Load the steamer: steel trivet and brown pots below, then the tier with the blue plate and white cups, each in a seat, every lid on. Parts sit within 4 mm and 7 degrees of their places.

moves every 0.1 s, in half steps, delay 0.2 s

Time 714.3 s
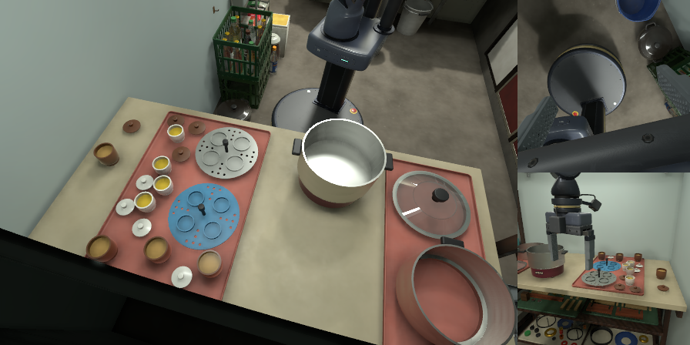C559 R495615496500600499416500554110e573537525

hold
B503500501
B509498504
B519497508
B528495512
B537494516
B545493520
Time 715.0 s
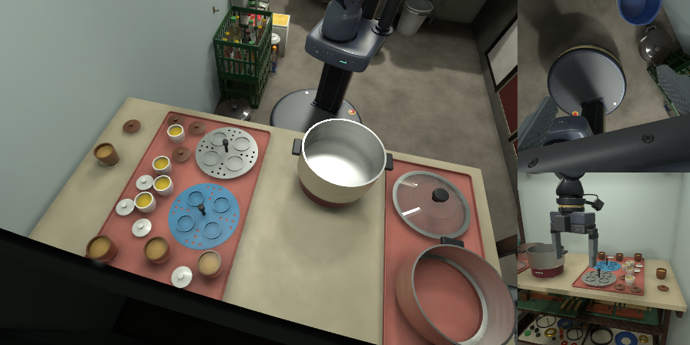C559 R493615491500600499415500553110e571537522

B552492523
B558491525
B562491527
R499500498 B565491529
B567490530
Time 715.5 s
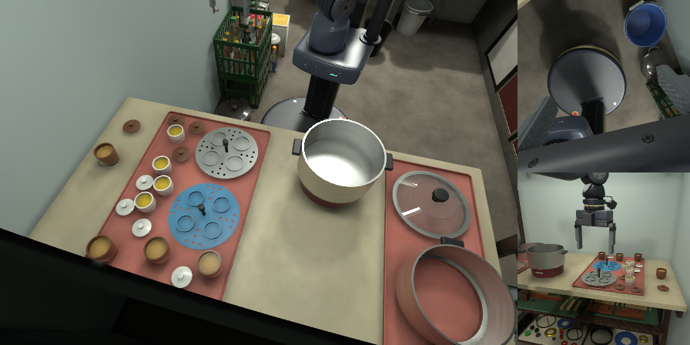C559 R479615461500600499411500546110e555537500

B568490530
B568490530
B565491528
B563491527
B558491525
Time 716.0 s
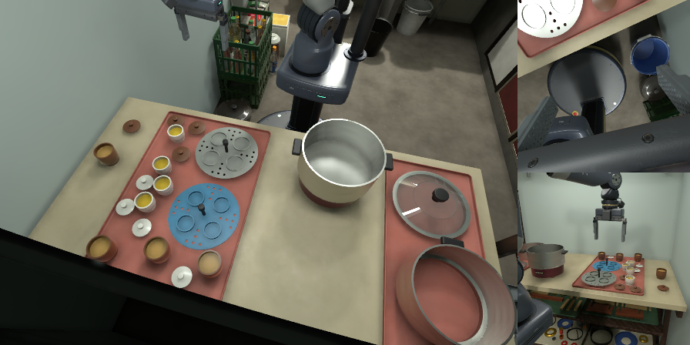C559 R466615419500600499406500535110e537537467

B551492523
B544493520
B537494516
B529496512
B519497509
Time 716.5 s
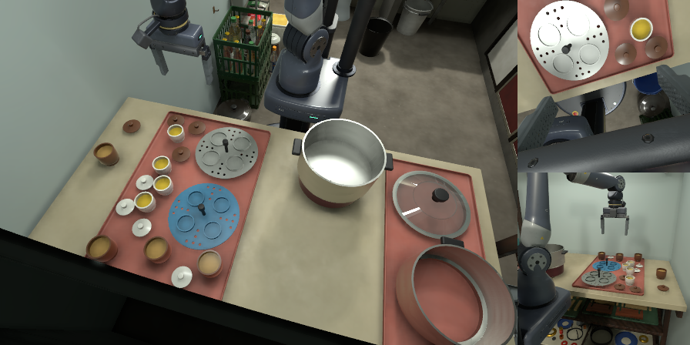C559 R459615386500600500404500527110e525537439

B509498505
hold
hold
hold
hold
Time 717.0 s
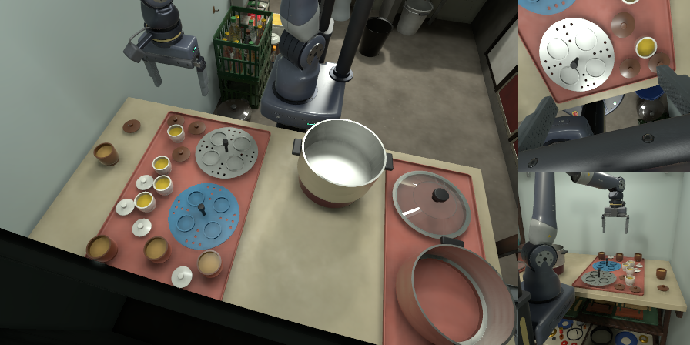C559 R457615379500600499403500525110e522537430

R513522501
R528548503500500500460
R542572503500500500460
R549586503500500500460
R551594502500500500460
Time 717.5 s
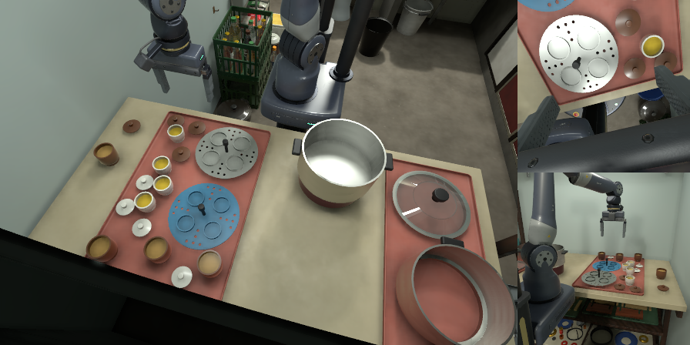C559 R461622379500600500403500525101e523537431

R551596502500500500460
R547596503500500500460
R542594503500500500466
R534580503
R521560502
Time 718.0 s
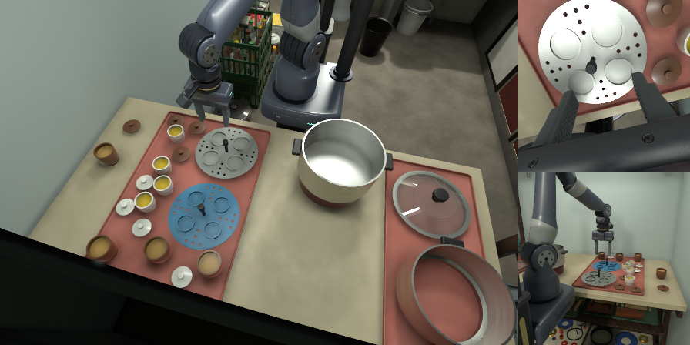C559 R475648379500600500403500525056e522537428

R509530502
hold
R500500500
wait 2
R499506496
R500516494
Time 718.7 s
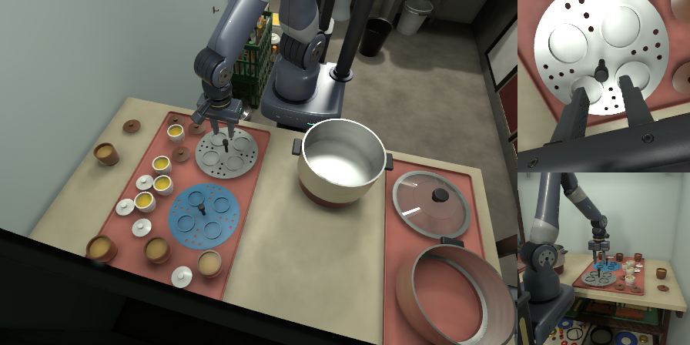C559 R479659379500600500403500525036e519539422

R501530496
R502540499
R500544500
R500542500500500500464
R501530502
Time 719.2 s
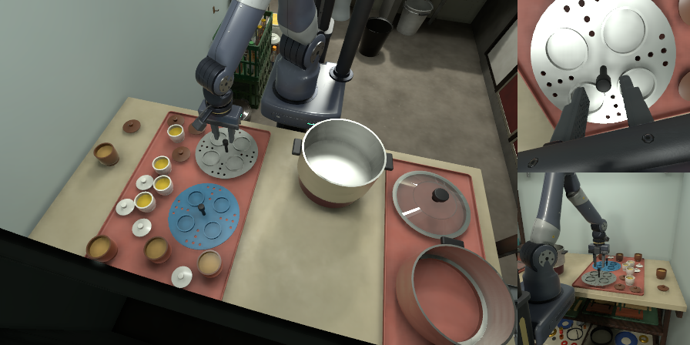C559 R479665378500600500403500525036e515541418

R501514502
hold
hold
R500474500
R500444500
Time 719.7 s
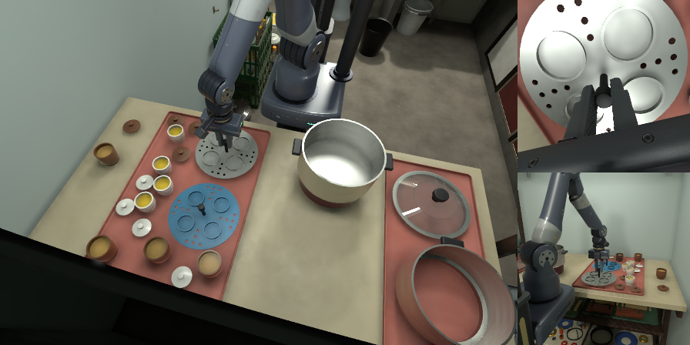C559 R479671378500600500403500525017e511543414

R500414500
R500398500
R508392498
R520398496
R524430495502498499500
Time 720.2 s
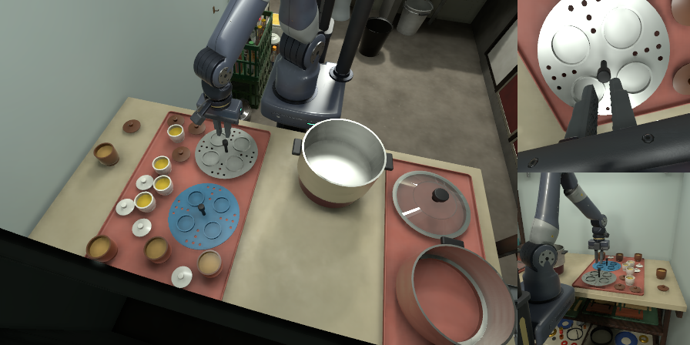C559 R479655378500600500403500525011e520538424

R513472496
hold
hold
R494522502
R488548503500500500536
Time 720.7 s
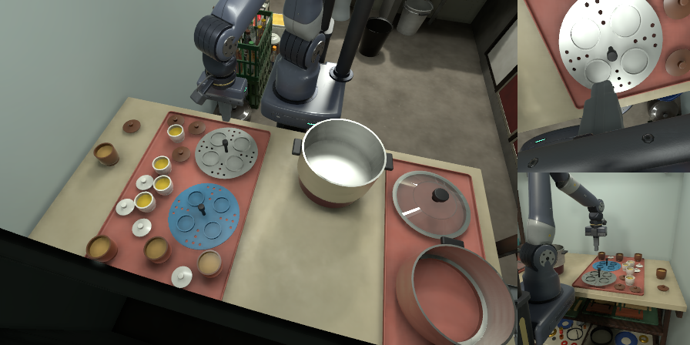C559 R483640377500600500403500524000e528536432

R485572504
R483584505
R487574504
R493558504
R499530502498500501500
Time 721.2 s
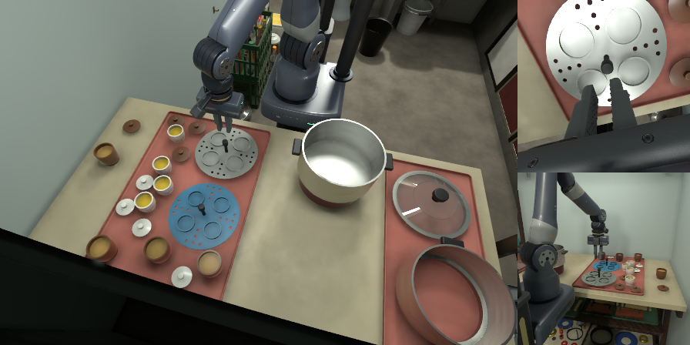C559 R479654378500600501403500524021e521538424

hold
hold
hold
R499518498
R499536498
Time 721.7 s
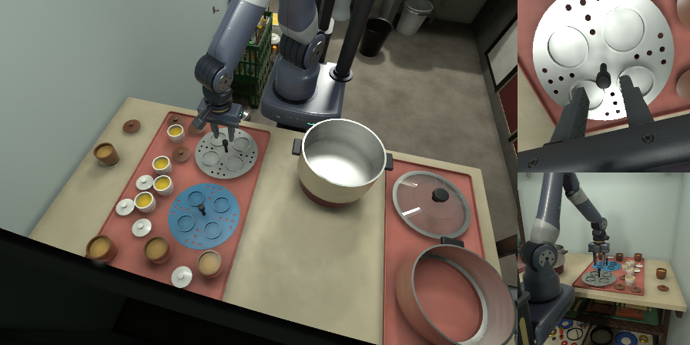C559 R479662378500600500403500524036e517540420

R500542500
R500536500500500500464
R500524500
R501512502
R501504502
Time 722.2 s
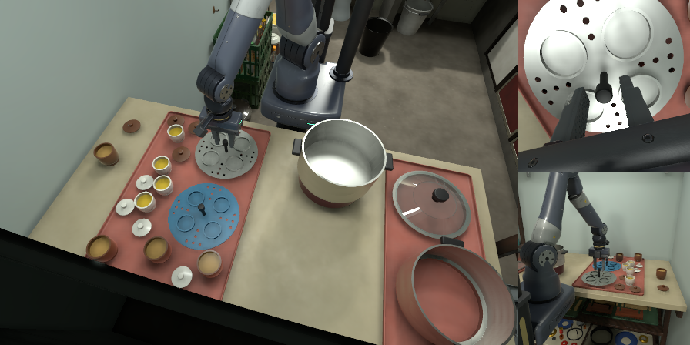C559 R478670378500600500403500525032e512543415

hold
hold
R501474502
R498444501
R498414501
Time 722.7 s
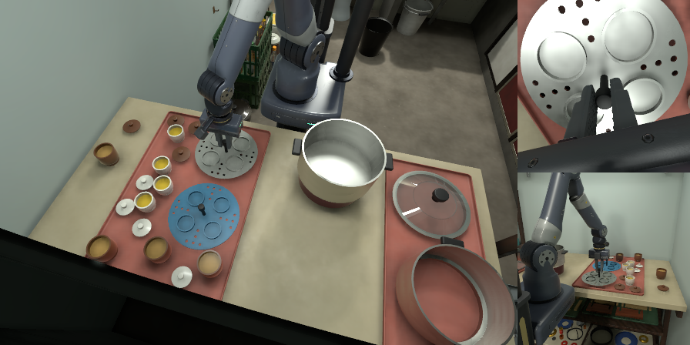C559 R478671378500600500403500524017e511543414

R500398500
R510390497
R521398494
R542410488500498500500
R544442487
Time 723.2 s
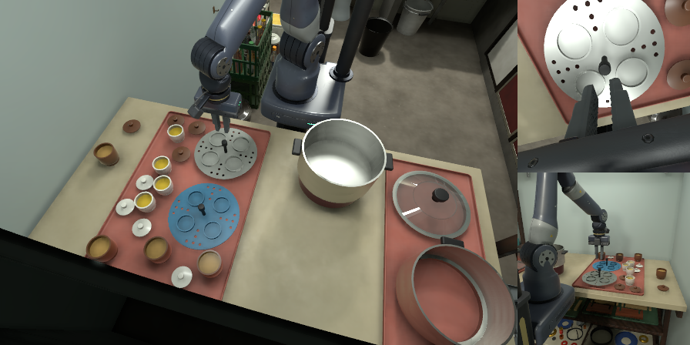C559 R479649378500600500403500524011e523537427

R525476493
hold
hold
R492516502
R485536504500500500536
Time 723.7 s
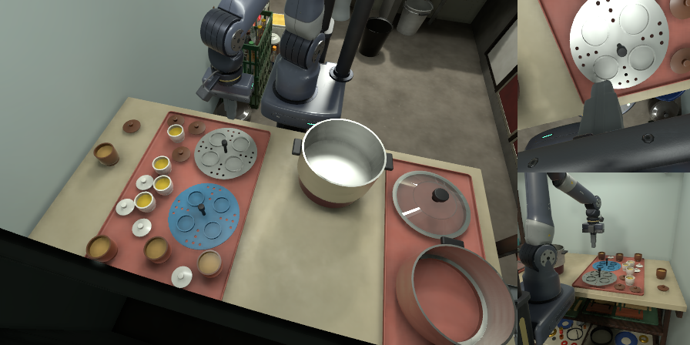C559 R486636376500600500403500523000e531536434

R477558507
R473570508
R472578510
R476576509
R485562506500500500500
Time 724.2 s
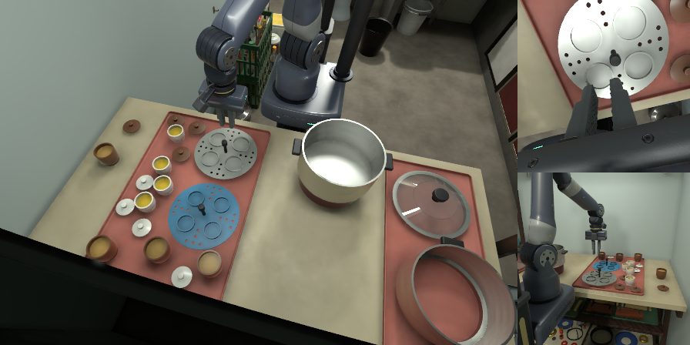C559 R482647377500600500403500524021e525537428

R492546502
R496524501
hold
hold
hold
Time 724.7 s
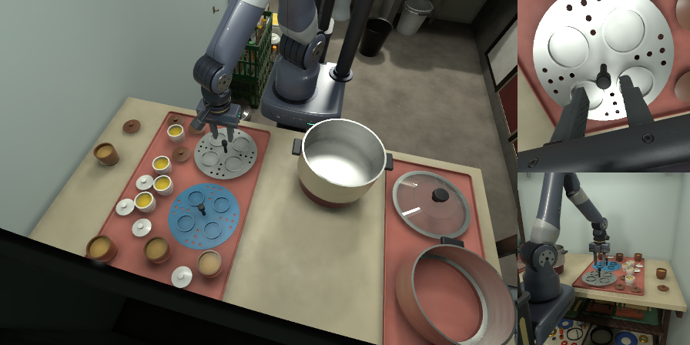C559 R478662378500600500403500524036e516540419

hold
R502518501
R502536499
R502540499
R500536500500500500464
R500524500
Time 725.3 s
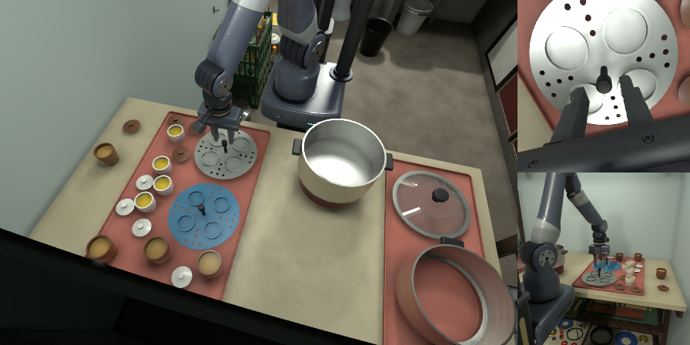C559 R478666378500600500403500524036e514542417

R500512500
hold
R501500502
hold
hold
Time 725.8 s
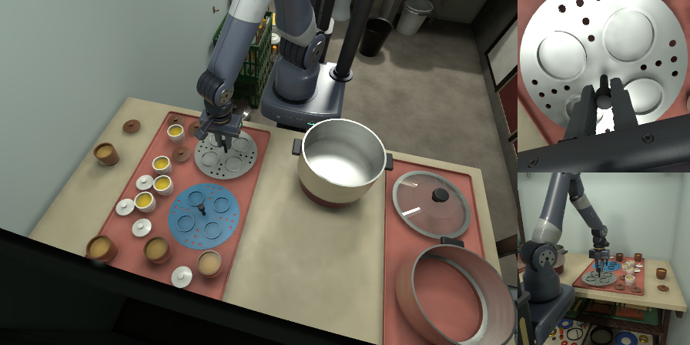C559 R478671378500600500403500524017e511544414

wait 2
R501474502
R501444502
R498414501
R500398500
R508392498
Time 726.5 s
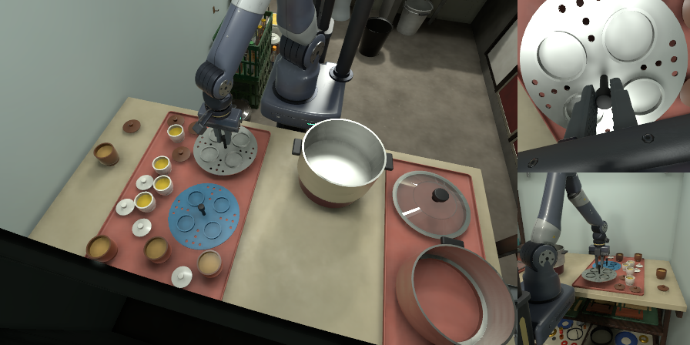C559 R478664378500600500403500524017e514542417

R521394494
R544408487500498500500
R565422481
R580438475500498500500
R590452472500498500500
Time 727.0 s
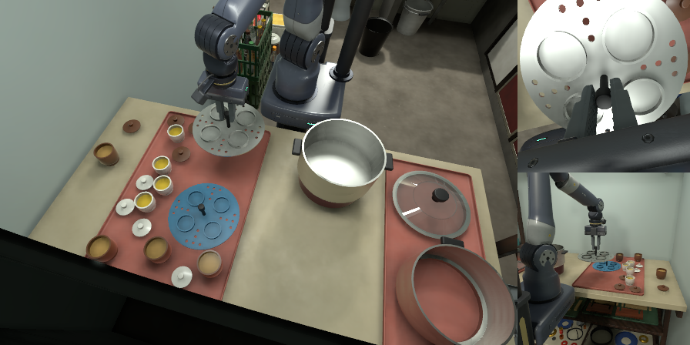C559 R485637376500600500403500523017e529536432

R598464470
R601470469499498498500
R600478470499498498500
R601484469
R603490469500498500500
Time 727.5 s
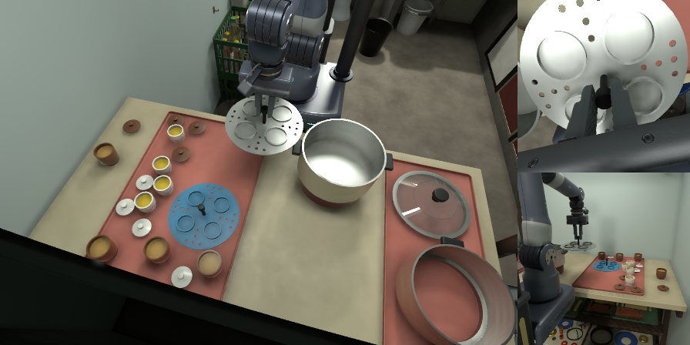C559 R508626369499600501402499521017e537535442

R605494468
R603498469499498498500
R603502469499496498500
R603508469
R601514467
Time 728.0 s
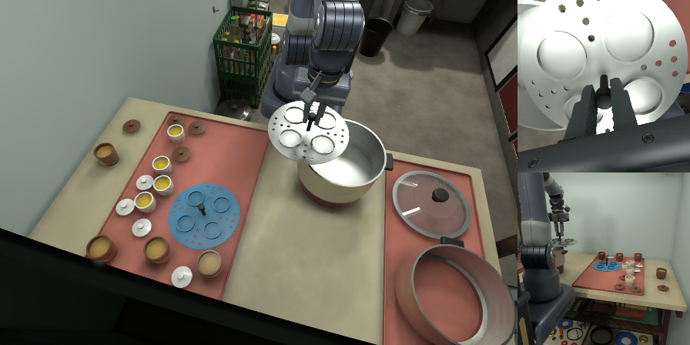C559 R539623360499600500402499519017e537535440

R578522476
R555524482499498498500
R526516490
R508506498
hold
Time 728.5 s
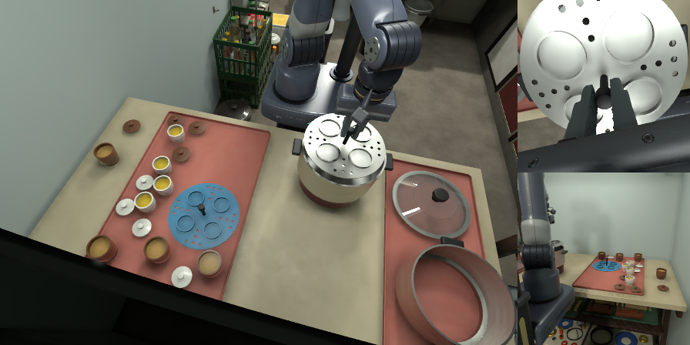C559 R560628354500600501402500518017e540536430

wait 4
R496498501
hold
hold
hold
R502502501
